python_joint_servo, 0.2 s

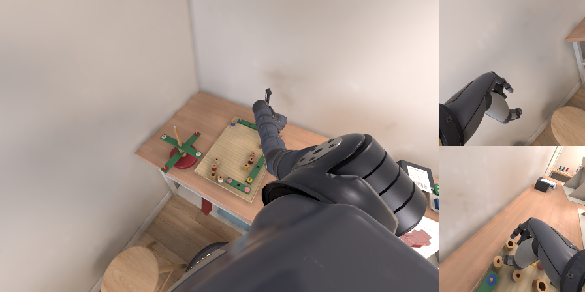R joints 22 25 30 54 -35 -79 123, 401 -702 96, 24 -35 -91, -84 -55 0, 26, tips 15 18 124, 15 75 126, 7 43 74, -10 40 66, -21 39 60. L joints 61 110 -110 135 -21 -27 102, 341 405 257, 26 0 -97, -97 0 -26, 26, tips 15 -18 124, 15 -75 126, 7 -44 74, -10 -40 66, -22 -39 60. Torso joints 879. Base. Head -40 54. Camera 106 -47 781, 45 -38 -81, -64 -77 0
right.servo_j([0.379, 0.432, 0.525, 0.942, -0.607, -1.383, 2.154])
right.gripper.move(0.026)
right.move_thumb(0.015, 0.018, 0.124)
right.move_index(0.015, 0.075, 0.126)
right.move_middle(0.007, 0.043, 0.074)
right.move_ring(-0.010, 0.040, 0.066)
right.move_little(-0.021, 0.039, 0.060)
left.servo_j([1.069, 1.912, -1.913, 2.362, -0.363, -0.473, 1.786])
left.gripper.move(0.026)
left.move_thumb(0.015, -0.018, 0.124)
left.move_index(0.015, -0.075, 0.126)
left.move_middle(0.007, -0.044, 0.074)
left.move_ring(-0.010, -0.040, 0.066)
left.move_little(-0.022, -0.039, 0.060)
torso.move(0.879)
base.move(0.000, 0.000, 0.000)
head.move(-0.698, 0.942)

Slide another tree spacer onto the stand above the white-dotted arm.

right.servo_j([0.370, 0.448, 0.533, 0.853, -0.607, -1.304, 2.194])
right.move_index(0.015, 0.075, 0.125)
left.servo_j([1.069, 1.910, -1.912, 2.359, -0.363, -0.472, 1.786])
left.move_thumb(0.015, -0.019, 0.124)
left.move_middle(0.006, -0.044, 0.074)
left.move_little(-0.021, -0.039, 0.060)
head.move(-0.696, 0.941)
